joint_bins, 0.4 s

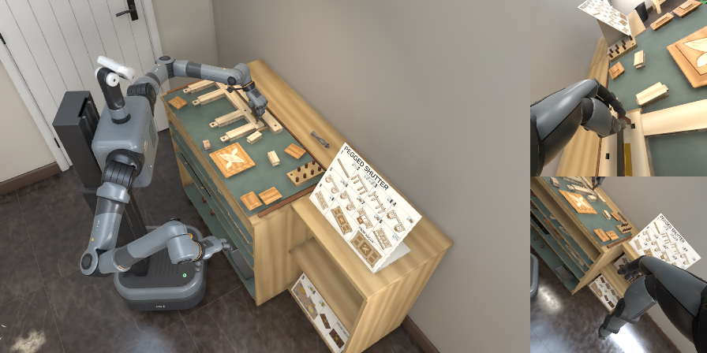R joints -21 56 46 125 97 -94 -34, 372 -449 1005, 1 -1 -100, 70 72 0, 96, tips 17 -13 122, 29 106 123, 6 107 125, -18 107 121. L joints 11 78 -11 108 90 -57 -19, 551 368 919, 1 0 -100, -77 64 -1, 0, tips 16 -37 123, 24 -57 124, 6 -45 63, -14 -43 56. Torso joints 627. Base. Camera 533 -1190 2294, 2 65 -76, 100 -4 0

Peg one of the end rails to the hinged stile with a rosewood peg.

128 128 128 128 128 128 128 255 128 128 128 128 128 128 128 128 128 128 128 128 127 128 128 127 128 128 127 0 128 128 128 128 128 128 128 128 128 128 128 128 128 128 128 128
